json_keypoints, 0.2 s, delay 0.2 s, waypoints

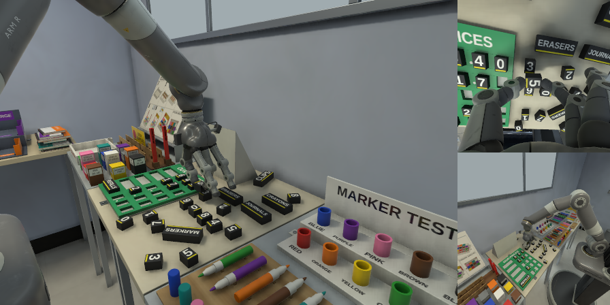R 590 171 923, 0 -8 -100, 1 -100 8, 29, tips 0 -28 176, 30 104 172, 0 25 178, -30 105 172. Base. Camera 152 -437 1253, 64 70 -32, 73 -68 -3
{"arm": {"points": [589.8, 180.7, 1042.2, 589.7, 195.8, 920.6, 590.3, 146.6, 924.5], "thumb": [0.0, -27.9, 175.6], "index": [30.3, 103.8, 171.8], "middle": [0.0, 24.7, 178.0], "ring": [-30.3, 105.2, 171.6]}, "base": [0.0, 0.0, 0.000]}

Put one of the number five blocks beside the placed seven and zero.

{"arm": {"points": [561.9, 231.1, 1043.1, 555.3, 235.9, 922.1, 584.7, 217.7, 924.7], "thumb": [0.0, -21.5, 174.0], "index": [30.3, 95.8, 175.8], "middle": [0.0, 15.9, 174.8], "ring": [-30.3, 96.2, 176.0]}}
